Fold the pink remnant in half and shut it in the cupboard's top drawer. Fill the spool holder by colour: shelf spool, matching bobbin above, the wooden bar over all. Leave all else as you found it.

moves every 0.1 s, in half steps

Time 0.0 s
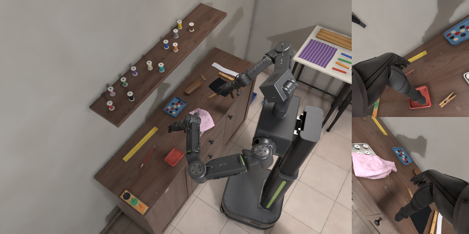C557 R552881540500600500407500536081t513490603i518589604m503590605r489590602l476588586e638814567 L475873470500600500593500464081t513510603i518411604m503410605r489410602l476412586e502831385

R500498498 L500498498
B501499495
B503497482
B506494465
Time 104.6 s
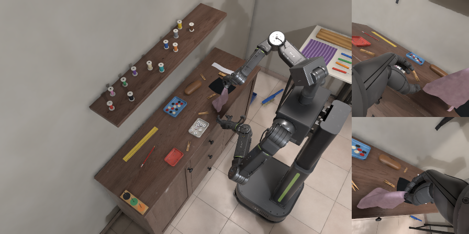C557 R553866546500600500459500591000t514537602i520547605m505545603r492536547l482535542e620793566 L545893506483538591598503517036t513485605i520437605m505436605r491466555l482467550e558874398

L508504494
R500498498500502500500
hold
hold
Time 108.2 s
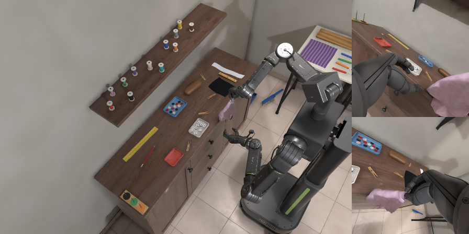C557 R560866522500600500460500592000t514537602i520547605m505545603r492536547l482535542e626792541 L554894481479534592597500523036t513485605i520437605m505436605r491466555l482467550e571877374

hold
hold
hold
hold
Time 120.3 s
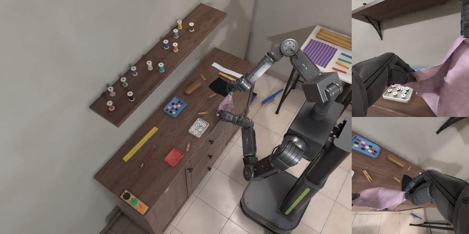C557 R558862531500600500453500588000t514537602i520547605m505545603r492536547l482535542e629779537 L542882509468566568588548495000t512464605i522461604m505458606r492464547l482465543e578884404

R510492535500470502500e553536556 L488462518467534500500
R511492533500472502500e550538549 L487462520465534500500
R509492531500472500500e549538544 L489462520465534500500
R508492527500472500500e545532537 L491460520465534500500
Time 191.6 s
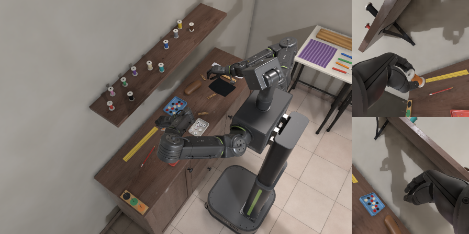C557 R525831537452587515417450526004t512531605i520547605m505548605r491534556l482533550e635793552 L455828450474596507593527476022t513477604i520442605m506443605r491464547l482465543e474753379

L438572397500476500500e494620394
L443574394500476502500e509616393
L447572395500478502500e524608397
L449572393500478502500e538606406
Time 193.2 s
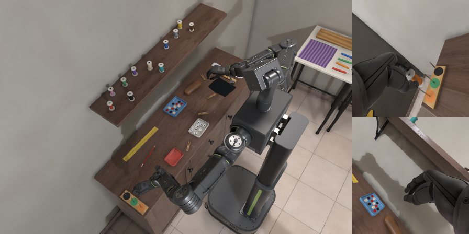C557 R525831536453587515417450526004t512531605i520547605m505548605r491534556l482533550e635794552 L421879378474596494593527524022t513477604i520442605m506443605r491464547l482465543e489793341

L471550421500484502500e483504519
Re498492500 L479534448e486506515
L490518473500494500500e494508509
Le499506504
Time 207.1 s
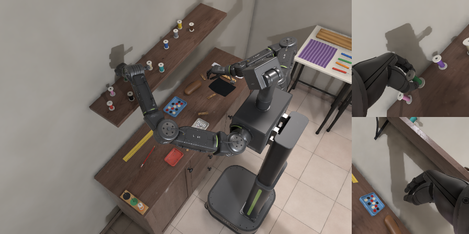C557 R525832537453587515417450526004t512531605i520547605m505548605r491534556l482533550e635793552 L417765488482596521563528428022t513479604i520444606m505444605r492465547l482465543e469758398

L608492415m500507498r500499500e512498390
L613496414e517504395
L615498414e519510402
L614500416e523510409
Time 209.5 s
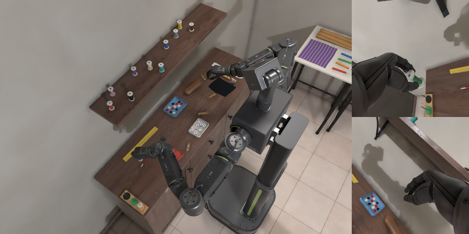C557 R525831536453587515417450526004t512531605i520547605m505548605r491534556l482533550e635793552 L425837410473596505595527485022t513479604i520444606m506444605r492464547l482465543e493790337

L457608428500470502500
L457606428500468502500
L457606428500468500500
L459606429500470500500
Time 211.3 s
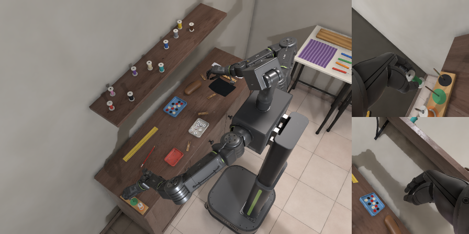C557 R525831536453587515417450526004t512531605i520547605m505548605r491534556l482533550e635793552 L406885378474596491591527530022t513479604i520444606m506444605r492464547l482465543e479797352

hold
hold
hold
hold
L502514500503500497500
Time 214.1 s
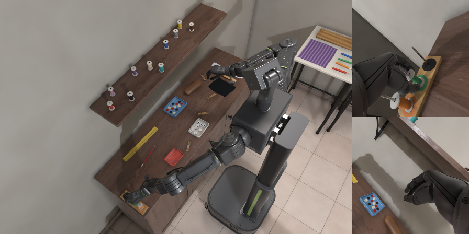C557 R525831536453587515417450526004t512531605i520547605m505548605r491534556l482533550e635793552 L406909378478597494593522530037t513486605i520436606m506437605r492465549l481466545e474810365

Lr500501503l500500503
Lr500500502l500500503
Lr500500502l500500501
Ll500500501
Lr500500502l500500501
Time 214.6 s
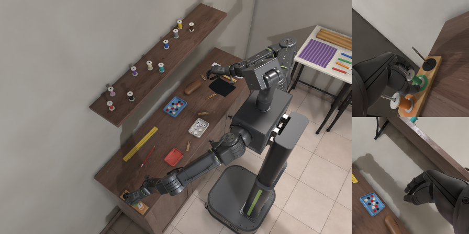C557 R525831536453587515417450526004t512531605i520547605m505548605r491534556l482533550e635793552 L406909378478597494593522530039t512486605i520435606m506435605r492466554l481466549e474810365

Lr500500502
Ll501501501
Ll501501501
hold
L502494500
L502466500
L502432500
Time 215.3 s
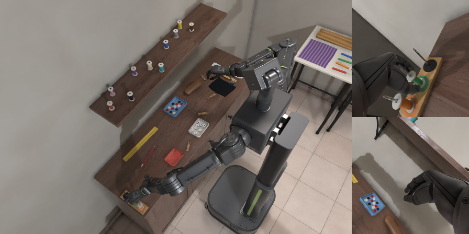C557 R525831536453587515417450526004t512531605i520547605m505548605r491534556l482533550e635793552 L406906378478597494593523530039t512486605i520435606m506435605r492466555l482467550e474809364

L504398501500502500500
L508378508500506498500t500501500i500499500m500499500
L516372526501514494500
L527376543500524490500
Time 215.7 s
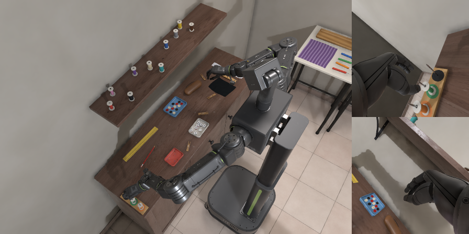C557 R525831536453587515417450526004t512531605i520547605m505548605r491534556l482533550e635793552 L408887381480598495594521526040t512487605i520435606m506434605r492466555l482467550e478798353

L532378557501530488500
L537380562501534488500
L538382564501534486500
L538382564501534486500
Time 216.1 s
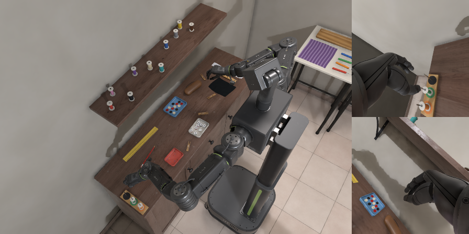C557 R525831536453587515417450526004t512531605i520547605m505548605r491534556l482533550e635793552 L414867391486599498599514508040t512487605i520435606m506434605r492466555l482467550e486792343

L538382564501534486500
L538382564501536486500
L538382566501536486500
L538380566499536487500
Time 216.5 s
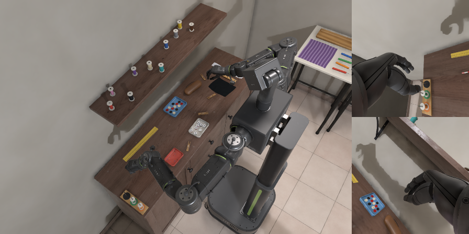C557 R525831536453587515417450526004t512531605i520547605m505548605r491534556l482533550e635793552 L420847402494600500599506489040t512487605i520435606m506434605r492466555l482467550e490789339

L540380567498534489500
L542382565500532490500
L542382565500532492500
L542382565501532494500
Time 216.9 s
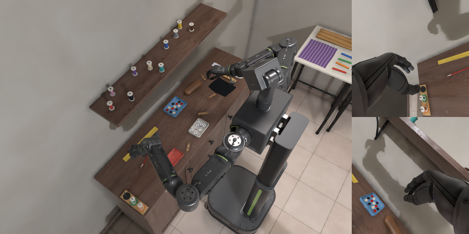C557 R525831536453587515417450526004t512531605i520547605m505548605r491534556l482533550e635793552 L427828413498600500596501471040t512487605i520435606m506434605r492466555l482467550e489788340

L542382565501532496500
L544382566501530496500e470474532
L545382564500530498500e467466537
L542382565500528498500e465458543
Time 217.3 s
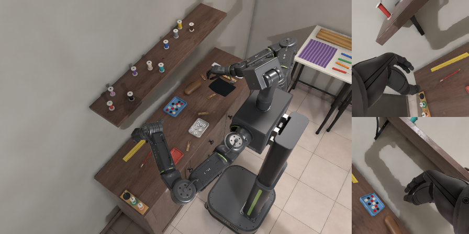C557 R525831536453587515417450526004t512531605i520547605m505548605r491534556l482533550e635792552 L434808424500600500589500454040t512487605i520435606m506434605r492466555l482467550e484784345

L544384566500528500500e467448546
L543382563500528500500e475428545
L545382564500528500500e483414545
L543382562500528500500e491406545
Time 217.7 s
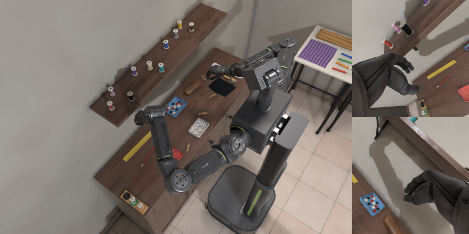C557 R525831536453587515417450526004t512531605i520547605m505548605r491534556l482533550e635793552 L441788435500600500580500440040t512487605i520435606m506434605r492466555l482467550e480773352

L543382562500528500500e495408548
L539384563500528500500e500408553
L520394572500526500500e503404564
L493410583502524500500e506402578
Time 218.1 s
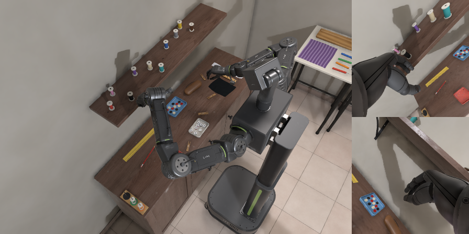C557 R525831536453587515417450526004t512531605i520547605m505548605r491534556l482533550e635793552 L446770447500600499570499428040t512487605i520435606m506434605r492466555l482467550e479757361

L455438588502516500500e499422590
L422468586e487450600
L403500582e475478605
L398520577e472496602
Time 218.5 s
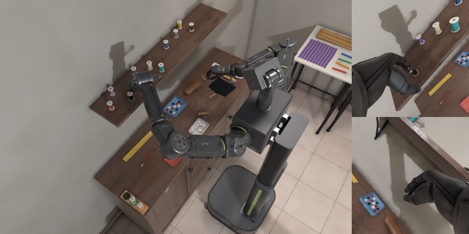C557 R525831537453587515417450526004t512531605i520547605m505548605r491534556l482533550e635793552 L433764462501600499565499424040t512487605i520435606m506434605r492466555l482467550e478746378

L414530562
L434530544
L462520524
hold
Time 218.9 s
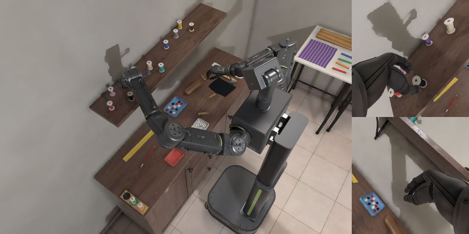C557 R525832537453587515417450526004t512531605i520547605m505548605r491534556l482533550e635793552 L423768470501600500566499425040t512487605i520435606m506434605r492466555l482467550e475747390

L496504501
hold
L500502498
hold
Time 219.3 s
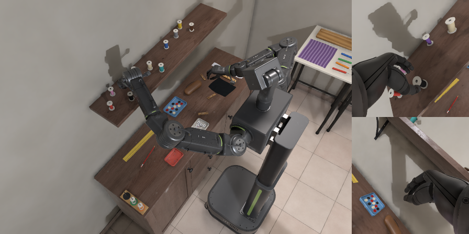C557 R525831536453587515417450526004t512531605i520547605m505548605r491534556l482533550e635793552 L422769470500600500566500425040t512487605i520435606m506434605r492466555l482467550e474748391

hold
hold
L503500495
hold
hold
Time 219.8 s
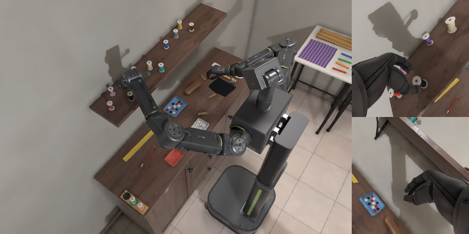C557 R525831536453587515417450526004t512531605i520547605m505548605r491534556l482533550e635793552 L422769469500600500566500425040t512487605i520435606m506434605r492466555l482467550e474748390

hold
hold
L495512495
L489524493
L490536491
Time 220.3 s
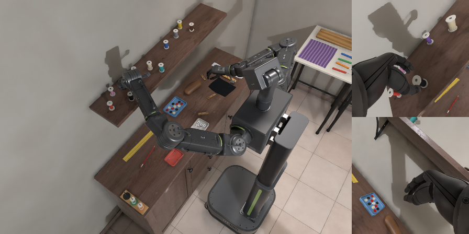C557 R525831536453587515417450526004t512531605i520547605m505548605r491534556l482533550e635793552 L421771469500600500566500425040t512487605i520435606m506434605r492466555l482467550e474749390

L493540494
L499538496
L503534497
L504522499
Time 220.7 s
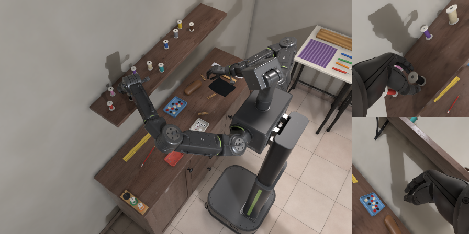C557 R525831536453587515417450526004t512531605i520547605m505548605r491534556l482533550e635793552 L420777469500600500566500425040t512487605i520435606m506434605r492466555l482467550e472752388

L502510499
hold
hold
hold
Lt500494500i500506500m500506500
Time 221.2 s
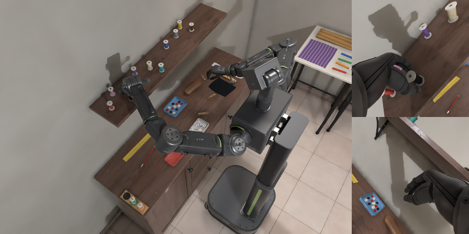C557 R525831536453587515417450526004t512531605i520547605m505548605r491534556l482533550e635793552 L420779469500600500566500425040t512487605i520435606m506434605r492466555l482467550e472752388

Lt500488500i500512500m500512500
Lt500488500i500513500m500512500
Lt500489500i500507500m500511500
Lt500499499m500501499
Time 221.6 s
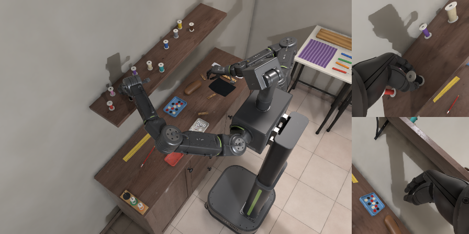C557 R525831536453587515417450526004t512531605i520547605m505548605r491534556l482533550e635793552 L420779469500600500566500425023t512480605i520444606m506445607r492466555l482467550e472752388

Lt501493498i499504498m499503498r500500499l500500499
Lt502486496i499507498m499505497r500500497l500500498
Lt502483495i499508497m499507497
Ll501500498
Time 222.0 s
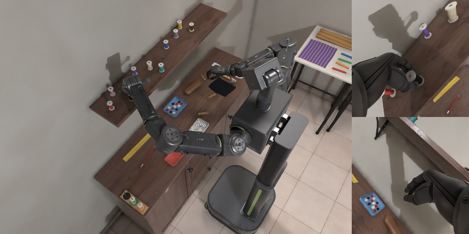C557 R525831536453587515417450526004t512531605i520547605m505548605r491534556l482533550e635793552 L420779469500600500566500425021t513478604i521445606m505445605r492466553l482467548e472752388

Li498509497m500508497r500500498l501499498
Lr500500498
Lr500500498l500500498
hold
Lm500507498r500500498l500500498
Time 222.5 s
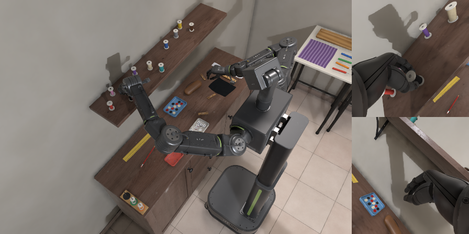C557 R525831536453587515417450526004t512531605i520547605m505548605r491534556l482533550e635793552 L420779469500600500566500425021t513478604i520445605m505445605r492466551l482467546e472752388

L505496497
L513476489e509486496
L528456478t501484496r500499498l500499499
L558458456
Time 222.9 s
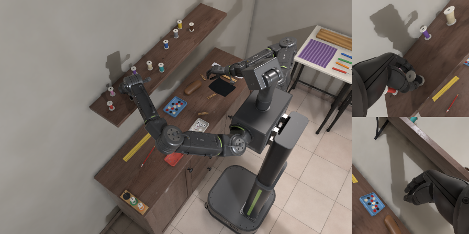C557 R525832537453587515417450526004t512531605i520547605m505548605r491534556l482533550e635793552 L423775467500600500566500425021t512478604i520445605m505445605r492466549l482466544e473750386

L587472436
L605486420e528506398
L609496413m500507497r499499499l500499499e531516396
L598512408499496498500e530532398
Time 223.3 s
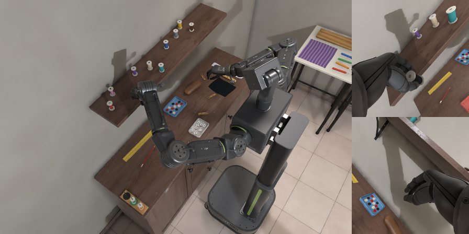C557 R525831536453587515417450526004t512531605i520547605m505548605r491534556l482533550e635793552 L439772454499600501566501425021t512478604i520445605m505445605r492465547l482465543e478751370

L580534406499490498500e527550404
L542564409499480498500
L505588417499472498500
L475604422499468498500
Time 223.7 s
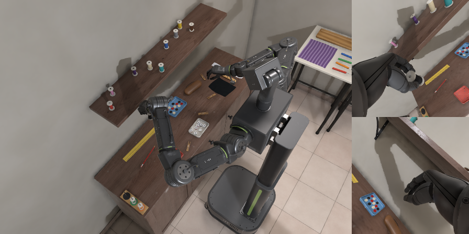C557 R525831536453587515417450526004t512531605i520547605m505548605r491534556l482533550e635793552 L445783439500600501575501433021t512478604i520445605m505445605r491465547l482465543e482761355

L462608427499466498500
L457610430498466500500
L456610432500466500500
L456610432500466500500
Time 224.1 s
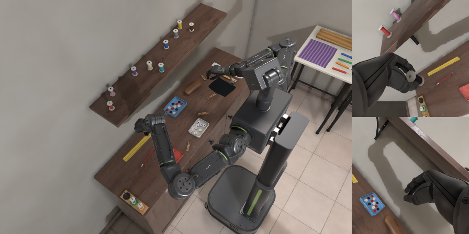C557 R525831536453587515417450526004t512531605i520547605m505548605r491534556l482533550e635793552 L437802428500600501586500450021t512478604i520445605m505445605r491465547l482465543e483774347

L454608432500466500500
L454610432498466500500
L452610431498466501500
L452610433498466501500
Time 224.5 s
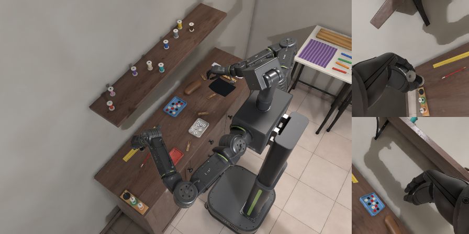C557 R525831536453587515417450526004t512531605i520547605m505548605r491534556l482533550e635793552 L429821416501600500595499468021t512479604i520445605m505445605r491465547l482465543e487784342

L450610435500466502500
L449610439500466502500
L446610440500466502500
L444610442500468502500
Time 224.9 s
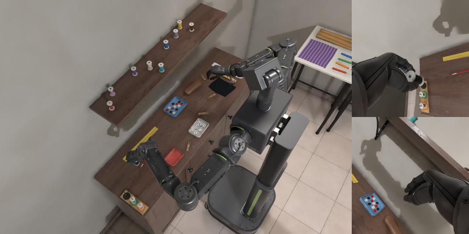C557 R525831536453587515417450526004t512531605i520547605m505548605r491534556l482533550e635793552 L420840406501600500599499487021t512479604i520445605m505445605r491465547l482465543e488788341

L443610444500468502500e474500523
L441610447500468502500
L440610449500468502500
L437608452500468502500
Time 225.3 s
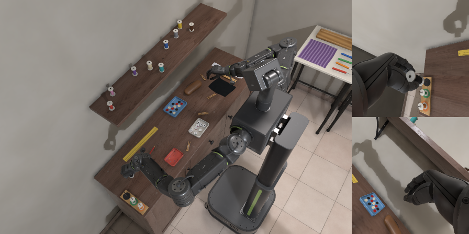C557 R525831536453587515417450526004t512531605i520547605m505548605r491534556l482533550e635793552 L409859397501600500600499506021t512479604i520445605m505445605r491465547l482465543e483787346

Re500500498 L437608452500468502500e453528561
L435610454500468502500e453542567
L439608455500468502500
L449592463500474502500
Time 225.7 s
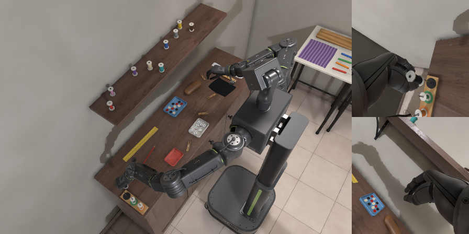C557 R525831536453587515417450526004t512531605i520547605m505548605r491534556l482533550e635793552 L398878389501600500597499524021t512479604i520445605m505445605r491465547l482465543e475792357

L461570472500480502500
L477540484501488502500
hold
hold
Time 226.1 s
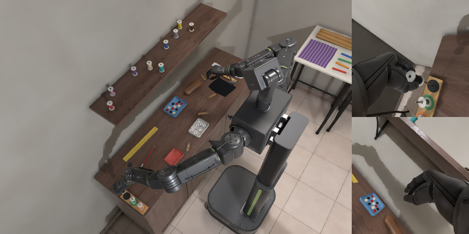C557 R525831536453587515417450526004t512531605i520547605m505548605r491534556l482533550e635793552 L394885386501600501595499531021t512479604i520445605m505445605r491465547l482465543e471797364

hold
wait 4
L501498502
hold
hold
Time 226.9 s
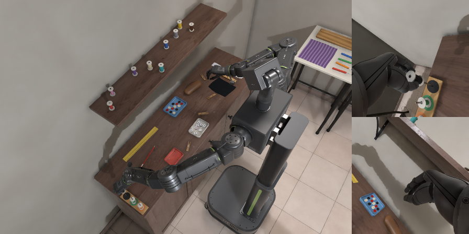C557 R525831536453587515417450526004t512531605i520547605m505548605r491534556l482533550e635793552 L394885386500600501595500531021t512479604i520445605m505445605r491465547l482465543e471797365

hold
L504512501
L506528501
L506538501
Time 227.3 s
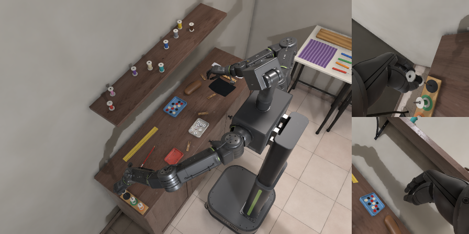C557 R525831536453587515417450526004t512531605i520547605m505548605r491534556l482533550e635793552 L394888387500600501595500531021t512479604i520445605m505445605r491465547l482465543e471798366

L504544501
L502554500
L502568500t500484496i499509498r500499500
L504576501
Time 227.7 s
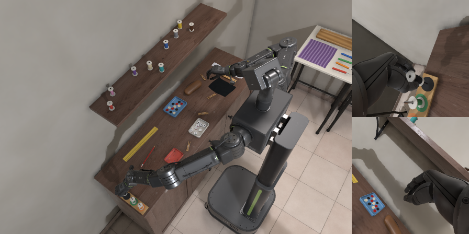C557 R525831536453587515417450526004t512531605i520547605m505548605r491534556l482533550e635793552 L394898387501600501595499530021t512479604i520445605m505445605r491464547l482465543e470804371

L504576501
L504562501
L502542499
L502522500
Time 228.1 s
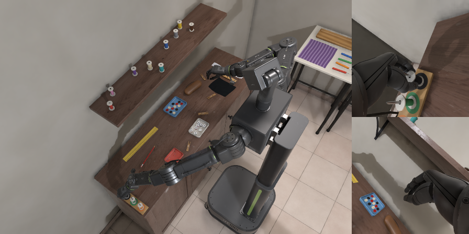C557 R525831536453587515417450526004t512531605i520547605m505548605r491534556l482533550e635793552 L394908387501600501595499531021t511479604i520446606m505445605r491464547l482465543e470813378

Lt503484496
hold
hold
hold
Lt502488497i499506498m500505498
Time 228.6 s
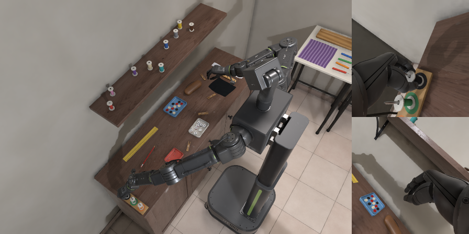C557 R525831536453587515417450526004t512531605i520547605m505548605r491534556l482533550e635793552 L394909387500600501595500531022t511479604i521445605m505445605r491464547l482465543e470814379

Lt501496499i500502499m500502499
Lt500501500i500499500m500499500
L502500499t500501500i500499500m500499500
Lt500502500i500498500m500498500
Lt500502500i500497500m500497500
Lt501505500i500493500m500494500r500501501l500501501
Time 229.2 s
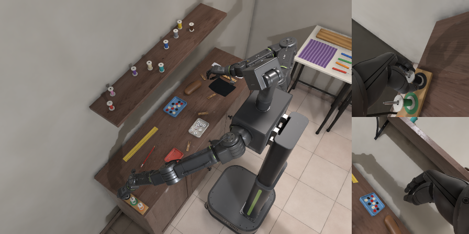C557 R525831536453587515417450526004t512531605i520547605m505548605r491534556l482533550e635793552 L394909387500600501595500531027t511482605i521442605m505442605r491464547l482465543e470814379

Lt501506500i499492500m500493500r500500503l500500502
Lt501504500r500501503l500501503
Lr500501506l501502504
Lt501500500l501502504
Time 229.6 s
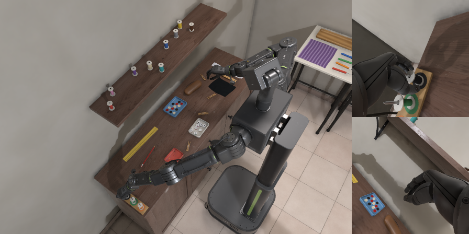C557 R525831536453587515417450526004t512531605i520547605m505548605r491534556l482533550e635793552 L394909387500600501595500531038t512486605i520435605m505436605r492466552l482467547e470814379

Lr500501504l500500503
Lr500500502l500500501
Ll500500502
Lr500500501l500500501
Ll500500501
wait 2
L502468499e493470486
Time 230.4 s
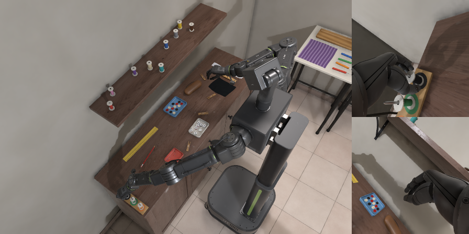C557 R525831536453587515417450526004t512531605i520547605m505548605r491534556l482533550e635793552 L394909387500600501595500531038t512486605i520435605m505436605r492466555l482467550e470814379

L504436501
L509404504500502500500
L520394513500508500500t500497500i500503500m500503500
L539416534500522500500i500501500m500501500
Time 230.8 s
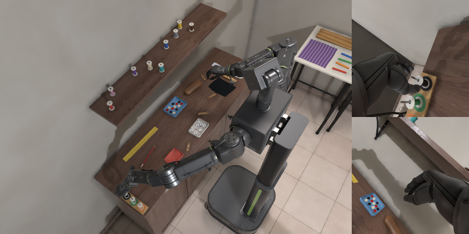C557 R525831536453587515417450526004t512531605i520547605m505548605r491534556l482533550e635793552 L395896388500600500596500529038t512486605i520436605m505436605r492466555l482467550e470803370

L559448553500534500500t501492499i500504499m500503499r500500499l501500499
L572476568500542498500t500496500i500504500m500503500r500501500l501500500
L577490574500546498500t500495500i500503500r500500499e513480470
L579494576500546498500t500501500i500501500m500501500r500500501
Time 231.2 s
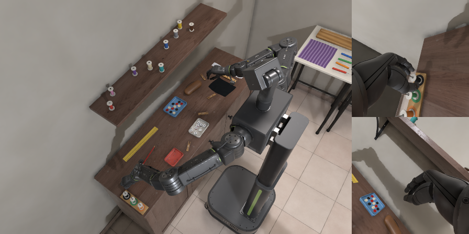C557 R525831536453587515417450526004t512531605i520547605m505548605r491534556l482533550e635793552 L405889397500600500600500508028t513480604i520440605m505440605r492467555l482467549e473797361

L579496574502546499500t500497500i500501500m500501500
L579496574502546499500t500502500
L579496574502548499500t500501500
L579496574500548500500
